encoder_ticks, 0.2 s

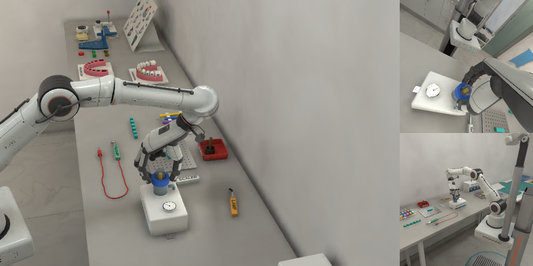R joints 15 44 60 -47 144 139, 597 -129 132, 1 0 -100, -86 50 -1, 55, tips 22 27 177, 34 103 178, 9 103 178, -15 61 80, -31 59 72. Torso joints 503. Base. Camera 40 -1182 1028, 47 71 -52, 84 -54 3
2220,2552,2731,1513,3686,3626,55,22,27,177,34,103,178,9,103,178,-15,61,80,-31,59,72,503,0,0,2048

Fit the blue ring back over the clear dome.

2174,2551,2735,1368,3716,3415,64,21,23,177,34,109,178,9,109,178,-14,57,85,-30,56,76,503,0,0,2048
